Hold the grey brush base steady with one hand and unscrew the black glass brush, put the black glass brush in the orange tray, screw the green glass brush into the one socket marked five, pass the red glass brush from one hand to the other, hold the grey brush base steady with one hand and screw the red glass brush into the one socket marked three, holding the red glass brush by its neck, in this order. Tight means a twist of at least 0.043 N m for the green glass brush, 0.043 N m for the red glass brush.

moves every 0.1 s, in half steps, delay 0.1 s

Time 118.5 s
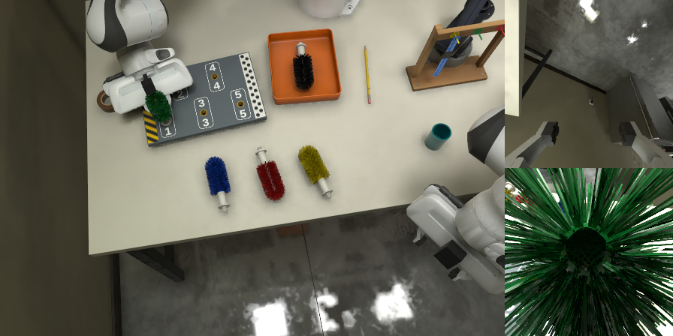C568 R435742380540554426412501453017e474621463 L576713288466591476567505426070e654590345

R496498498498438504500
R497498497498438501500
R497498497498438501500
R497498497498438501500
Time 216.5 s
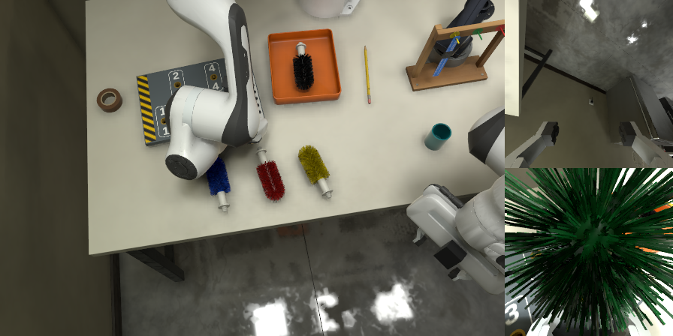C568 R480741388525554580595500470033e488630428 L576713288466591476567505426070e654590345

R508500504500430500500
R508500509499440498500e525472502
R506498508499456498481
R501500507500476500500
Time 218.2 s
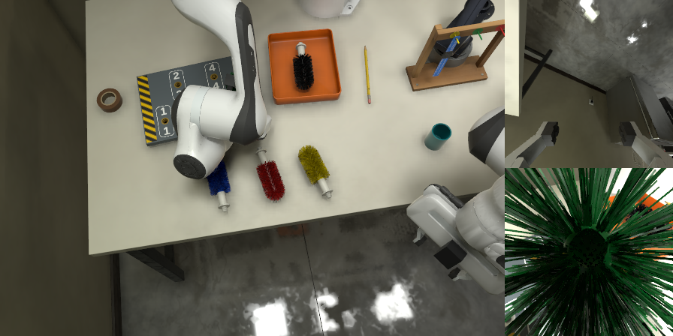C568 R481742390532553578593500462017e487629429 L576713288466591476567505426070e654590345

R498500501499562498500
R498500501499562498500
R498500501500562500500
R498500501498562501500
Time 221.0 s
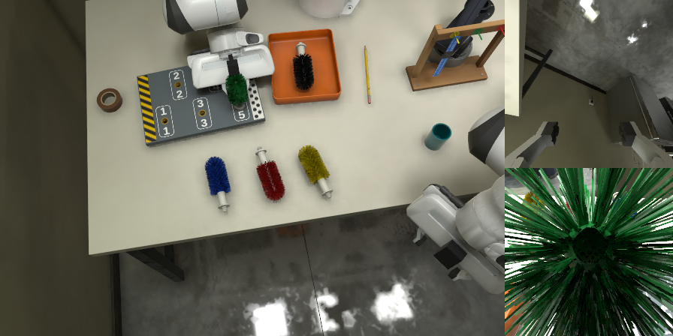C568 R481742391516554417402500481017e488606467 L576713288466591476567505426070e654590345

R500500500499532498500
R502498499499532498500
R502498499500526500500
R500500500502518499500
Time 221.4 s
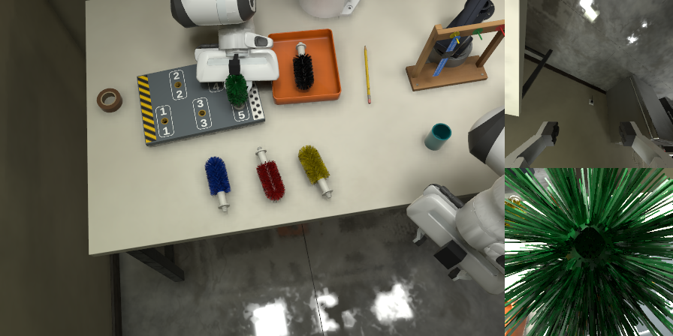C568 R481742391497554416400500503017e489605466 L576713288466591476567505426070e654590345

hold
R500500500500504500500
hold
hold
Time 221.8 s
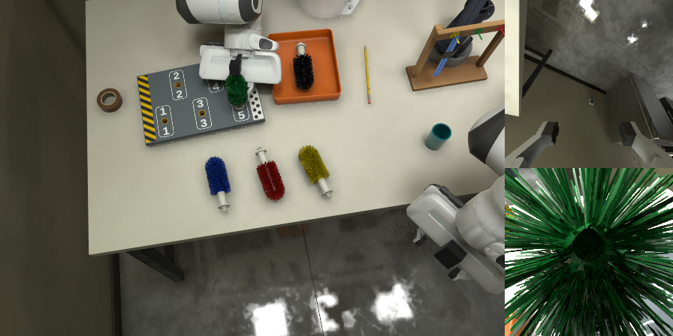C568 R481742391490554417401500512017e490605465 L576713288466591476567505426070e654590345

R500500500499500498523 L493500501500506500496
L485504507500512497500
R500500500500500500500 L481508511503516497500
L481510511503516497500
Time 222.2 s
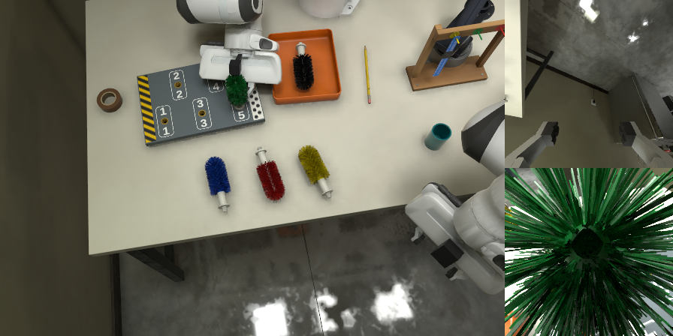C568 R481742391490554416401500512027e490605466 L574713289466591477564504423066e653590346

L479508512502514496500
R499500508500486500500 L461514519501530492500
R497498518500468500500 L430520535502556490500
R492498525500454500500 L411526546505572491500
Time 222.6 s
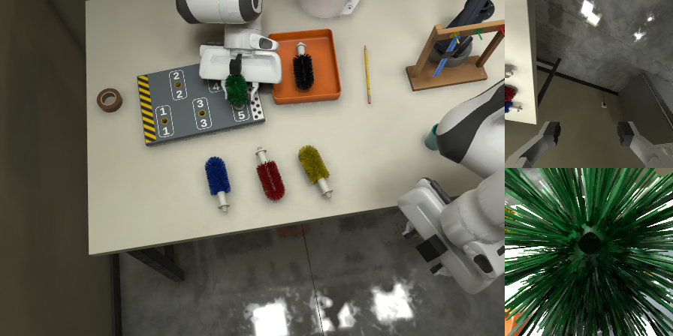C568 R481742392493554416400500508040e490605466 L568715292466593485550504413066e648591347

R488498526500444500500 L408526549506576492500
R479496525500442500500 L408522549506576498500e439528496
R474492522500442500500 L408522549507574502500
R470482520500444500500 L408522549508574506500
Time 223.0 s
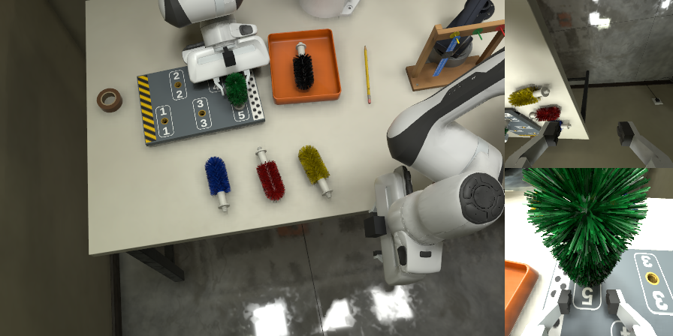C568 R478741397526554420405500469040e488605470 L548720302469595507495506400066e634597346

R466468518500446500496 L409522547508574509500
R465442514500454500500 L408522546509574514500
R468414506499464498500 L408522546511572519500
R476404481496462493500 L409522547512570524500
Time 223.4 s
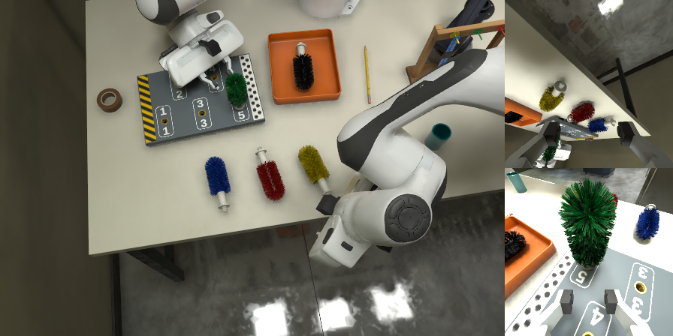C568 R471733401556553436424501434036e490604471 L528726313475592529441510420066e621606342

R484408453494454484500 L411522546513568525500
R492416434493446480500 L426518536511556522500
R492420428492444478500e442548481 L445512525508540519500
R492422426492444475500 L468506514506522513500
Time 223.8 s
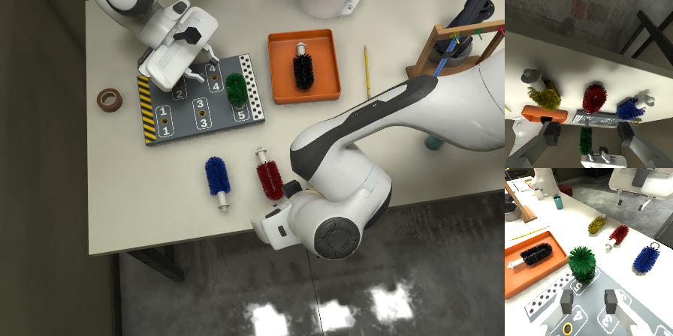C568 R467713393578546458451505413036e491603468 L510730323481585549409503460066e610620335

R492422426492446475500
R494422424492446475500
R492424426492446475500
R496436436493454480500
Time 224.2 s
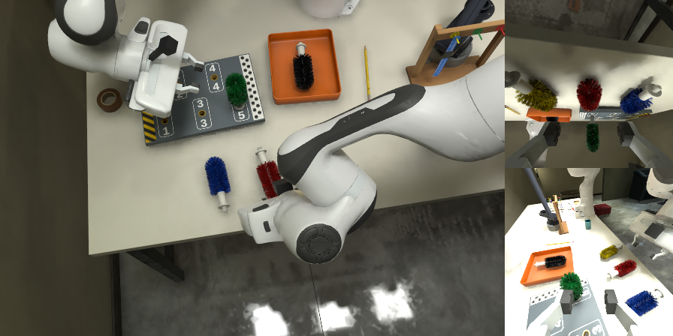C568 R465696377595531493491506401036e477618460 L506731325481583553405498469066e608623333

R497452450494464484500 L500500500
R498472470497480487500
R503492487498492491500
hold
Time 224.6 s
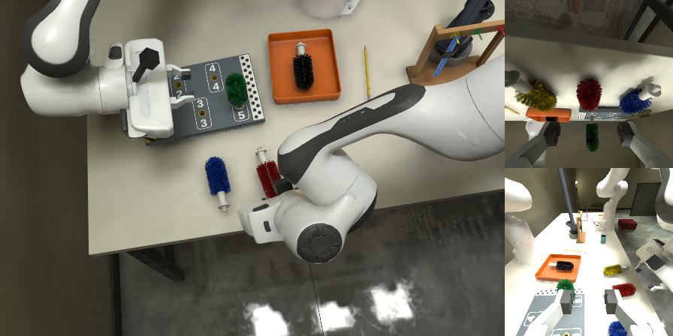C568 R463685367596521519519503402036e472634447 L506731325481583553405498469066e608623333

L500500500
hold
L500500500
R500498500
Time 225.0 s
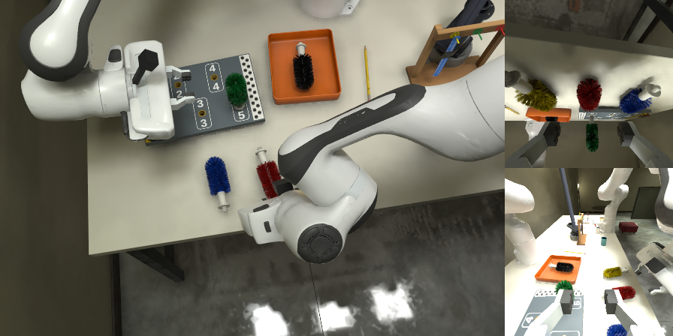C568 R464685367596520519519502402036e471635446 L506731325481583553405498468066e608623333

hold
hold
L496512508
L493530519e485516510
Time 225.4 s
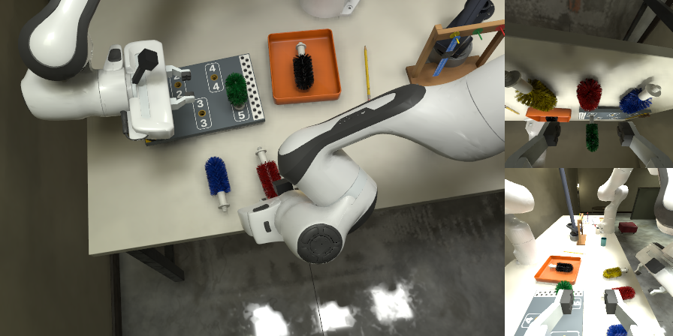C568 R464685367596520519519502402036e471635446 L506731325481583553405498469066e608623333

L492544528
L490546529
L492542525
L491538526
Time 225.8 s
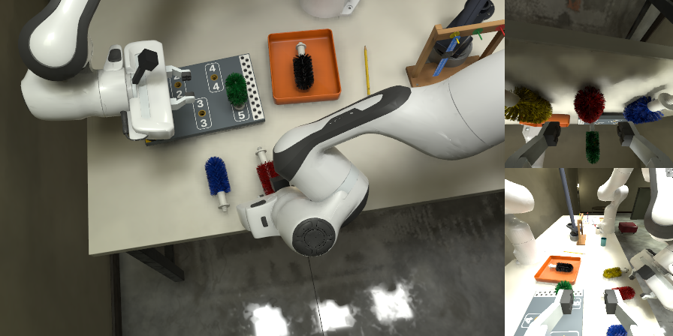C568 R464685367596520519519502402036e471635446 L504739330481583553405499469066e605628335

L491532521
L493532519
L495520512
L500508506
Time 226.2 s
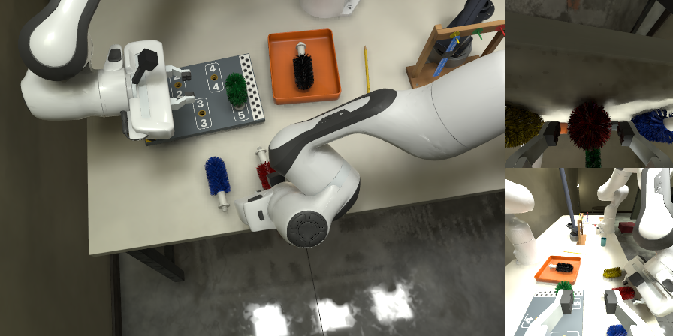C568 R464685367596520519519502402036e471635446 L502747335481583553405499469066e601633335

hold
hold
L500500500500500500478
hold
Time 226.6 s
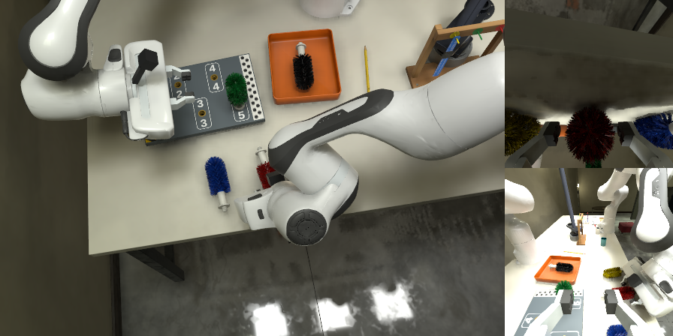C568 R464685367596520519519502402036e471635446 L502748336481583553405498469066e601633336

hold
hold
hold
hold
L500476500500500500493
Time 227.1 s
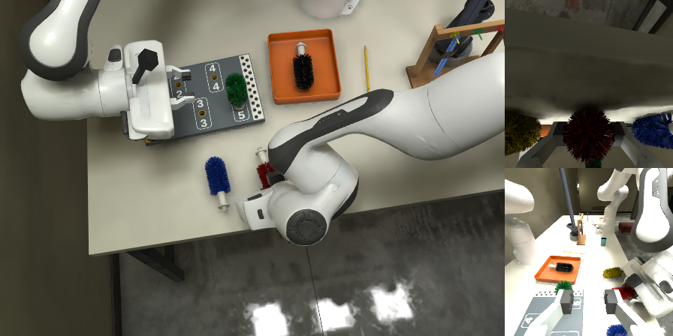C568 R464685367596520519519502402036e471635446 L502748336481583553405498469048e601633336

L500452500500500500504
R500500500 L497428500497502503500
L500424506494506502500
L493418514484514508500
